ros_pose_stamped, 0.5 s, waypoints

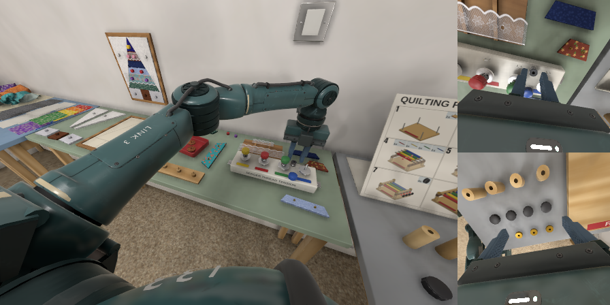R 314 -475 141, 0 0 -100, 0 -100 0, 110. L 546 -45 69, 0 0 -100, 1 -100 0, 27. Base. Head 21 40. Camera 109 30 405, 72 27 -64, 35 -94 0
right_pose: {position: {x: 0.3139, y: -0.4747, z: 0.1415}, orientation: {x: 1.000, y: 0.000, z: 0.000, w: 0.000}}
right_gripper: {position: 0.1100}
left_pose: {position: {x: 0.5457, y: -0.0450, z: 0.0693}, orientation: {x: -1.000, y: -0.006, z: -0.002, w: 0.000}}
left_gripper: {position: 0.0268}
base: {forward: 0.0000, left: 0.0000, turn_left: 0.000}
head: {pan: 0.359, tilt: 0.690}

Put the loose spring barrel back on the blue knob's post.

right_pose: {position: {x: 0.3140, y: -0.4747, z: 0.1412}, orientation: {x: 1.000, y: 0.000, z: 0.000, w: 0.000}}
left_pose: {position: {x: 0.5445, y: -0.0454, z: 0.0501}, orientation: {x: -1.000, y: -0.006, z: -0.002, w: 0.000}}
base: {forward: -0.0001, left: 0.0001, turn_left: 0.000}
